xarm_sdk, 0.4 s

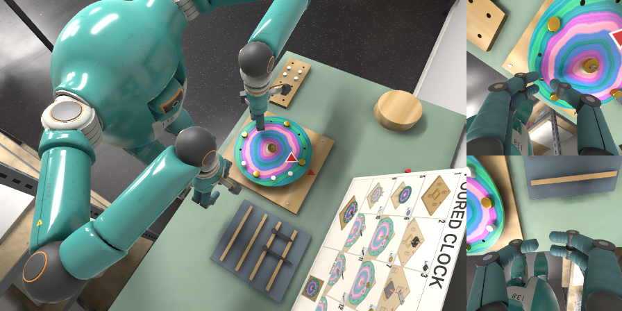R 412 -186 940, 0 1 -100, -10 -100 -1, 15, tips 0 -17 130, 12 15 130, -12 16 130. L 417 45 925, 0 0 -100, 56 -83 0, 16, tips 0 17 145, 12 -17 147, -12 -16 146. Base. Camera 605 -329 1594, -27 33 -90, 88 46 -10
right.set_servo_cartesian([411.5, -186.1, 939.9, -179.6, -0.1, -5.5])
right.set_gripper_position(103)
right.move_thumb(0.0, -17.0, 129.6)
right.move_index(11.5, 15.0, 130.1)
right.move_middle(-11.5, 15.5, 130.4)
left.set_servo_cartesian([416.5, 44.9, 925.2, 179.9, -0.2, 34.2])
left.set_gripper_position(109)
left.move_thumb(0.0, 17.3, 145.4)
left.move_index(11.5, -16.5, 146.8)
left.move_middle(-11.5, -15.5, 146.3)
base.move(0.0, 0.0, 0.0)

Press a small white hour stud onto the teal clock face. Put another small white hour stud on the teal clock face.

right.set_servo_cartesian([428.9, -107.8, 916.2, -179.3, -0.2, -9.5])
right.set_gripper_position(104)
right.move_thumb(0.0, -17.3, 130.0)
right.move_index(11.5, 15.3, 130.3)
right.move_middle(-11.5, 15.8, 130.6)
left.set_servo_cartesian([405.5, 158.0, 909.0, 180.3, -0.2, 70.2])
left.move_thumb(0.0, 17.2, 145.9)
left.move_index(11.5, -16.8, 146.8)
left.move_middle(-11.5, -16.5, 146.3)
base.move(0.0, -0.1, 0.0)
